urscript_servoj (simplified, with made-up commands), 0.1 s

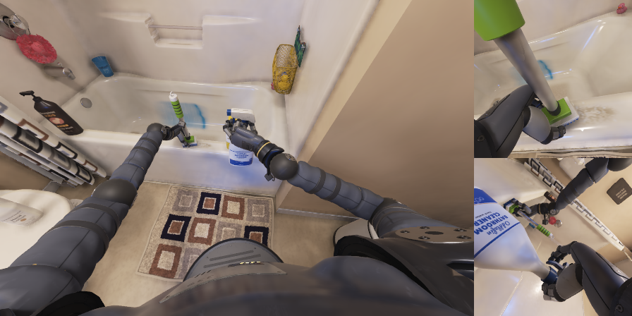R joints 21 42 -47 130 -20 -36 -29, 536 -100 762, 99 -14 0, 14 99 0, 45, tips 16 17 124, 25 76 125, 8 80 125, -10 43 56, -22 42 51. L joints 51 10 -33 36 46 -42 9, 738 150 498, -1 -33 -94, -100 1 1, 48, tips 17 -15 124, 21 -78 125, 4 -77 126, -13 -77 122, -28 -89 109. Torso joints 436. Base. Head -10 54. Camera 123 -13 1138, 58 -10 -81, -17 -99 0
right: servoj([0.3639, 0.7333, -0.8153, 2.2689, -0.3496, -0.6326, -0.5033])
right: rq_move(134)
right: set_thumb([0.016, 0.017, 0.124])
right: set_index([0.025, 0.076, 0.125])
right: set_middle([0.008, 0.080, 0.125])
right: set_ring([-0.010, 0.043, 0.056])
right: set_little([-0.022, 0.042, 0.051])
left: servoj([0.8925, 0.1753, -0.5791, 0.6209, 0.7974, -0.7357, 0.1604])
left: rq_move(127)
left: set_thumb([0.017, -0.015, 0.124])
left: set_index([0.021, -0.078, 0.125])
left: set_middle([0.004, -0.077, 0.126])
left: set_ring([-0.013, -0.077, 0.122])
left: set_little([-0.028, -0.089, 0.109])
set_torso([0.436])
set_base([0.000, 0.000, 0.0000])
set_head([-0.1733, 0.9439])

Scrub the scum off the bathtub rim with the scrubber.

right: servoj([0.3697, 0.7348, -0.8175, 2.2726, -0.3420, -0.6392, -0.5066])
right: rq_move(173)
right: set_thumb([0.015, 0.043, 0.117])
right: set_index([0.023, 0.063, 0.122])
right: set_middle([0.007, 0.066, 0.122])
right: set_ring([-0.011, 0.042, 0.056])
right: set_little([-0.021, 0.041, 0.051])
left: servoj([0.8800, 0.1965, -0.5715, 0.6362, 0.8059, -0.7381, 0.1418])
left: rq_move(167)
left: set_thumb([0.018, -0.050, 0.114])
left: set_index([0.021, -0.056, 0.120])
left: set_middle([0.004, -0.065, 0.122])
left: set_ring([-0.012, -0.074, 0.122])
set_base([0.000, 0.000, 0.0006])
